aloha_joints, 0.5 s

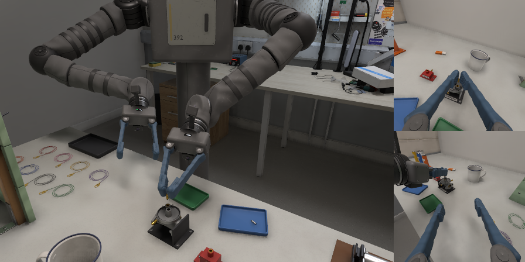R joints 60 46 -101 126 10 -86 -69, 544 -125 94, 89 16 -42, 24 -96 16, 80. L joints 86 14 -124 87 15 -60 -45, 720 -19 104, 88 -28 -38, -30 -96 1, 3. Camera 1195 63 469, -90 -4 -43, -4 100 0
[1.502, 0.238, -2.172, 1.513, 0.266, -1.046, -0.780, 0.03, 1.044, 0.799, -1.769, 2.193, 0.177, -1.501, -1.201, 0.64]

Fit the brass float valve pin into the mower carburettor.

[1.524, 0.208, -2.199, 1.481, 0.367, -0.986, -0.854, 0.00, 1.043, 0.799, -1.769, 2.193, 0.178, -1.502, -1.201, 0.64]
